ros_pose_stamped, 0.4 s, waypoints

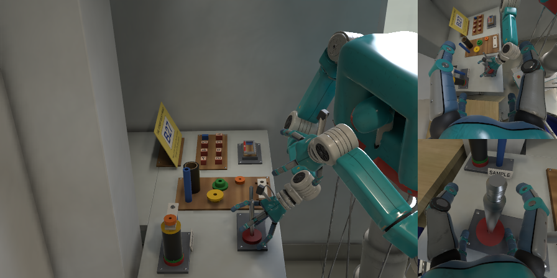R 431 -104 50, 82 -9 -56, -48 -64 -60, 114, tips 0 -68 123, 67 0 123, 0 59 125, -65 0 124. L 358 53 376, -5 -78 -63, -95 -16 27, 126, tips 0 73 123, 73 0 123, 0 -73 123, -73 0 123. Base. Camera 903 1018 1091, -26 -82 -51, -94 33 -4
right_pose: {position: {x: 0.4306, y: -0.1042, z: 0.0497}, orientation: {x: -0.792, y: 0.393, z: -0.439, w: 0.161}}
right_gripper: {position: 0.1139}
right_thumb: {thumb_x: 0.0000, thumb_y: -0.0680, thumb_z: 0.1232}
right_index: {index_x: 0.0673, index_y: 0.0000, index_z: 0.1231}
right_middle: {middle_x: 0.0000, middle_y: 0.0593, middle_z: 0.1254}
right_ring: {ring_x: -0.0647, ring_y: 0.0000, ring_z: 0.1243}
left_pose: {position: {x: 0.3583, y: 0.0530, z: 0.3764}, orientation: {x: 0.724, y: -0.539, z: 0.233, w: 0.362}}
left_gripper: {position: 0.1261}
left_thumb: {thumb_x: 0.0000, thumb_y: 0.0727, thumb_z: 0.1231}
left_index: {index_x: 0.0728, index_y: 0.0000, index_z: 0.1231}
left_middle: {middle_x: 0.0000, middle_y: -0.0728, middle_z: 0.1231}
left_ring: {ring_x: -0.0728, ring_y: 0.0000, ring_z: 0.1231}
base: {forward: 0.0000, left: 0.0000, turn_left: 0.000}

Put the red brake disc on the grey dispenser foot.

right_pose: {position: {x: 0.4093, y: -0.1053, z: 0.0801}, orientation: {x: -0.795, y: 0.392, z: -0.436, w: 0.158}}
right_gripper: {position: 0.1256}
right_thumb: {thumb_x: 0.0000, thumb_y: -0.0679, thumb_z: 0.1233}
right_index: {index_x: 0.0677, index_y: 0.0000, index_z: 0.1229}
right_middle: {middle_x: 0.0000, middle_y: 0.0848, middle_z: 0.1163}
right_ring: {ring_x: -0.0702, ring_y: 0.0000, ring_z: 0.1227}
left_pose: {position: {x: 0.3589, y: 0.0528, z: 0.3763}, orientation: {x: 0.724, y: -0.539, z: 0.233, w: 0.362}}
base: {forward: -0.0001, left: 0.0000, turn_left: 0.000}
